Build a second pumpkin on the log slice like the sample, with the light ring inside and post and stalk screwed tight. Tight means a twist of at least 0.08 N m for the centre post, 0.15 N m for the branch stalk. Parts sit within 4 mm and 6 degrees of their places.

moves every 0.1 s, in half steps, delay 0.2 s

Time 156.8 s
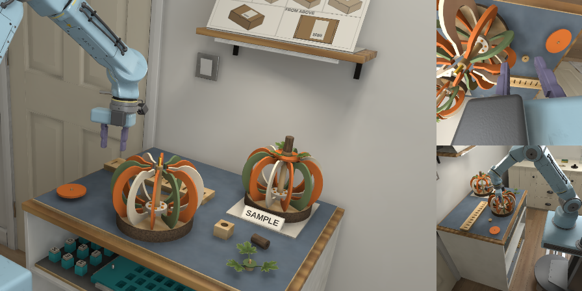C521 R446604504499600490401500510046e404506458

R431582565506466501500e490542550
R432584563506466501500
R434582562508466501500
R439576558507470503500
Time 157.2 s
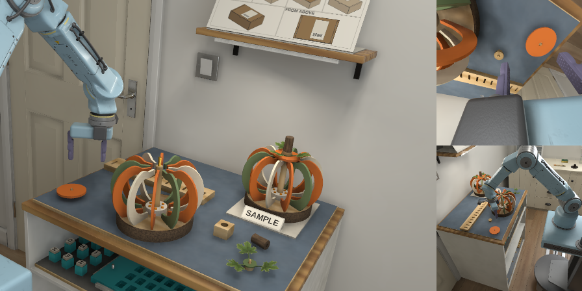C521 R431621519501600495401500483072e400514468

R447566549505474502500
R465552534504482502500
R480536520502490501500
R492520507502496501500
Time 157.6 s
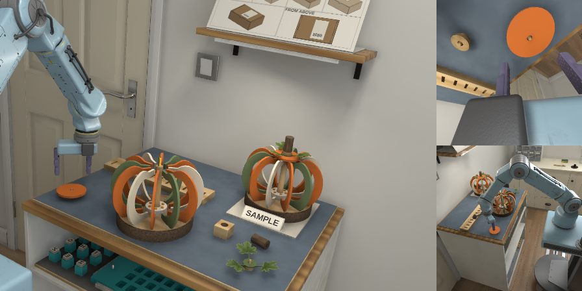C521 R418636531500600499407500463072e398525478

R497510503
R500504500
hold
hold
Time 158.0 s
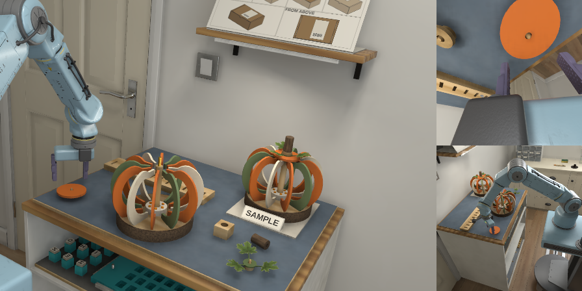C521 R416641532500600500408500460072e397529481

hold
R500514500
R500528500500498500500
R500532500
R498526499500496500500
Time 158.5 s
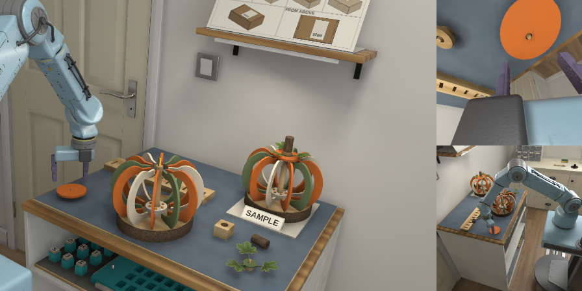C521 R417642532500600500408500460072e398530482

R496514498500490500500
R496504498500486500500
R497500497500486500500
R499500497500488500500
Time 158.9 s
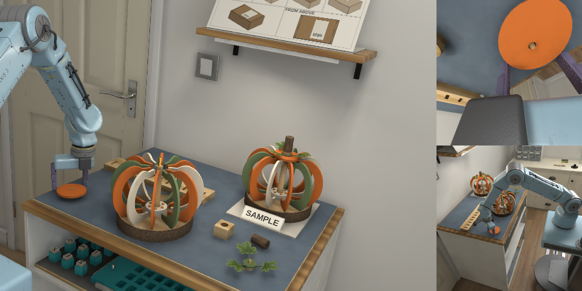C521 R416647532500600500410500456072e398533484

R498500499500488500500
R498498499500488500500
R498498499500492500500
R500500500
